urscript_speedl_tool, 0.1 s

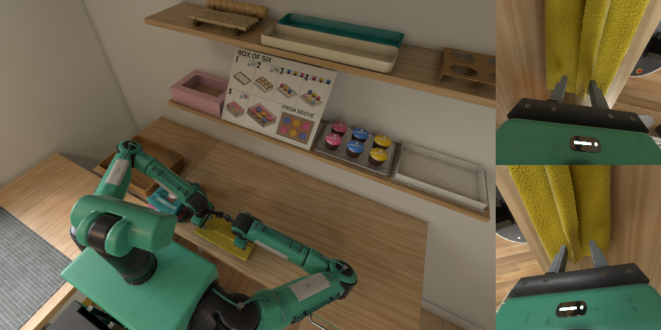R -6 1053 473, 6 99 11, 48 -12 87, 44. L -193 1055 573, 6 99 11, -48 13 -87, 44. Base. Camera 1091, 0 75 66, 100 0 0

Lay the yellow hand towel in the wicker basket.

speedl(in_tool([0.029, -0.022, 0.009, 0.38, 0.00, -0.04]), a=5) # right
rq_move(153) # right
speedl(in_tool([0.032, 0.026, 0.009, -0.39, 0.00, 0.00]), a=5) # left
rq_move(153) # left
set_base([0.000, 0.000, 0.00])
